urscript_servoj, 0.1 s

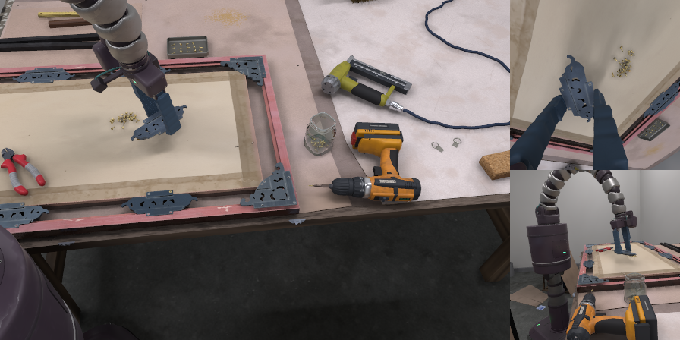R joints -5 16 -13 23 33 10 4, 591 164 894, 18 6 -98, 10 99 8, 65. Torso joints 248. Camera 82 -525 1697, 51 37 -78, 61 -79 3
servoj([-0.0937, 0.2734, -0.2195, 0.4086, 0.5768, 0.1709, 0.0729])
rq_move(111)
set_torso([0.248])

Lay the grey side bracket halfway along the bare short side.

servoj([-0.0318, 0.2959, -0.1587, 0.3780, 0.4698, 0.1870, -0.1442])
rq_move(134)
